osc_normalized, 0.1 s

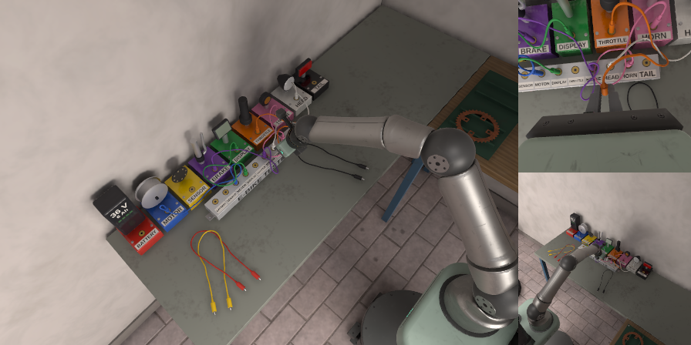R 736 -11 115, 45 -1 -89, -2 -100 0, 12. Camera 277 479 1117, 39 -32 -86, -72 -69 -7

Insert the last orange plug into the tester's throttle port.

[0.075, 0.103, -0.026, 0.004, -0.156, 0.028, 0.99]
